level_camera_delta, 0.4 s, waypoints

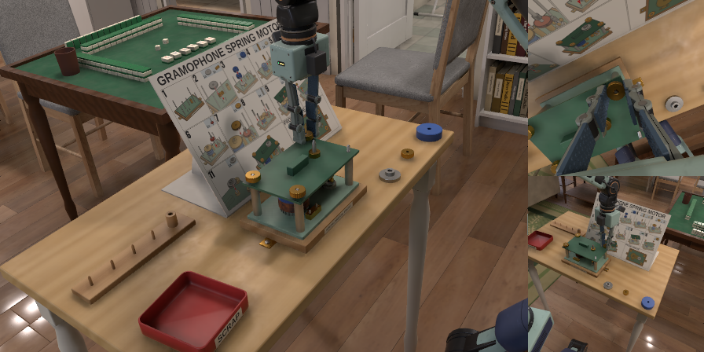R 36 487 942, 1 100 1, 75 -1 66, 25. Camera 611, -5 53 85, 100 10 0

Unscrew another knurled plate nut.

R499502500499388499492
